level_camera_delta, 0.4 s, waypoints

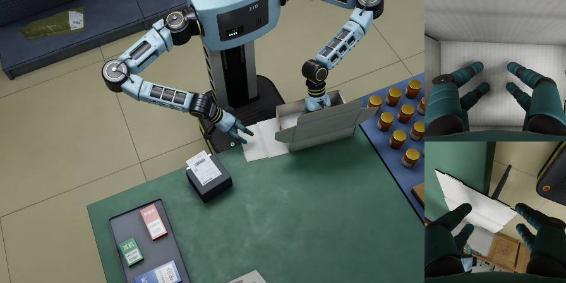R -74 1558 933, 57 82 -1, -50 35 79, 63, tips 19 -42 131, 19 37 131, -19 43 131, -19 -44 131. L 210 1563 942, 9 90 -42, -97 -2 -26, 34, tips 18 25 131, 19 -25 131, -19 -17 129, -19 26 131. Base. Camera 2368, -10 86 50, 99 12 0

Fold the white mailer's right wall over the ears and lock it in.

R427512527468466471498t500502500i500503500m500498500r500503500 L499510499501500497501t500501500i500499500m500490502r500509503 B500500500
